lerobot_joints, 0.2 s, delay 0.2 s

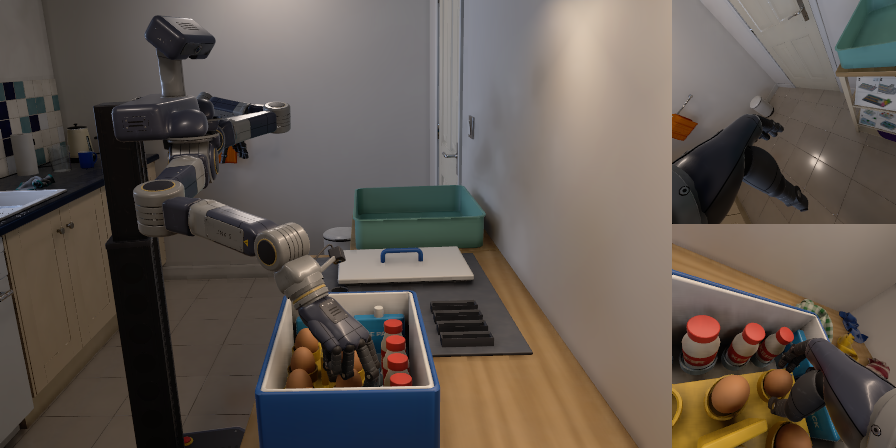R joints 95 83 -91 45 86 -47 -1, 333 -796 124, 0 0 -100, 65 -76 0, 47, tips 15 16 124, 24 78 126, 6 77 125, -10 41 62, -21 40 56. L joints 42 98 79 99 -62 -102 -90, 162 627 273, 0 0 -100, -71 -71 0, 96, tips 15 12 123, 21 -106 124, 4 -106 125, -13 -107 122, -28 -104 102. Torso joints 637. Base. Camera 200 -1626 612, 14 95 -27, 99 -16 -4
{"right_j1.pos": 94.5, "right_j2.pos": 82.8, "right_j3.pos": -91.0, "right_j4.pos": 44.6, "right_j5.pos": 86.3, "right_j6.pos": -47.0, "right_j7.pos": -0.8, "right_grip.pos": 49, "right_thumb_x.pos": 14.9, "right_thumb_y.pos": 15.6, "right_thumb_z.pos": 124.3, "right_index_x.pos": 23.9, "right_index_y.pos": 77.6, "right_index_z.pos": 125.7, "right_middle_x.pos": 5.8, "right_middle_y.pos": 77.3, "right_middle_z.pos": 125.0, "right_ring_x.pos": -10.3, "right_ring_y.pos": 40.8, "right_ring_z.pos": 62.3, "right_little_x.pos": -21.5, "right_little_y.pos": 39.5, "right_little_z.pos": 56.4, "left_j1.pos": 41.6, "left_j2.pos": 97.9, "left_j3.pos": 79.1, "left_j4.pos": 99.2, "left_j5.pos": -62.1, "left_j6.pos": -102.0, "left_j7.pos": -90.0, "left_grip.pos": 100, "left_thumb_x.pos": 15.1, "left_thumb_y.pos": 12.0, "left_thumb_z.pos": 123.1, "left_index_x.pos": 21.1, "left_index_y.pos": -105.7, "left_index_z.pos": 124.2, "left_middle_x.pos": 4.0, "left_middle_y.pos": -106.2, "left_middle_z.pos": 125.3, "left_ring_x.pos": -12.5, "left_ring_y.pos": -106.9, "left_ring_z.pos": 121.6, "left_little_x.pos": -28.1, "left_little_y.pos": -104.4, "left_little_z.pos": 102.2, "t1.pos": 637.1, "forward.pos": 0.0, "left.pos": 0.0, "turn_left.pos": 0.0}

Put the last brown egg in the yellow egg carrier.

{"right_j1.pos": 95.2, "right_j2.pos": 85.2, "right_j3.pos": -88.1, "right_j4.pos": 45.4, "right_j5.pos": 88.3, "right_j6.pos": -50.9, "right_j7.pos": -4.8, "right_grip.pos": 53, "right_thumb_x.pos": 14.9, "right_thumb_y.pos": 13.8, "right_thumb_z.pos": 124.3, "right_index_x.pos": 23.9, "right_index_y.pos": 79.6, "right_index_z.pos": 125.7, "right_middle_x.pos": 5.8, "right_middle_y.pos": 80.3, "right_middle_z.pos": 124.9, "right_ring_x.pos": -10.3, "right_ring_y.pos": 40.8, "right_ring_z.pos": 64.3, "right_little_x.pos": -21.5, "right_little_y.pos": 39.5, "right_little_z.pos": 58.4, "left_j1.pos": 41.6, "left_j2.pos": 97.9, "left_j3.pos": 79.2, "left_j4.pos": 99.1, "left_j5.pos": -62.1, "left_j6.pos": -102.0, "left_j7.pos": -90.0, "left_grip.pos": 100, "left_thumb_x.pos": 15.1, "left_thumb_y.pos": 12.0, "left_thumb_z.pos": 123.1, "left_index_x.pos": 21.1, "left_index_y.pos": -105.7, "left_index_z.pos": 124.2, "left_middle_x.pos": 4.0, "left_middle_y.pos": -106.2, "left_middle_z.pos": 125.3, "left_ring_x.pos": -12.5, "left_ring_y.pos": -106.9, "left_ring_z.pos": 121.6, "left_little_x.pos": -28.1, "left_little_y.pos": -104.4, "left_little_z.pos": 102.2, "t1.pos": 637.1, "forward.pos": 0.0, "left.pos": 0.1, "turn_left.pos": 0.0}
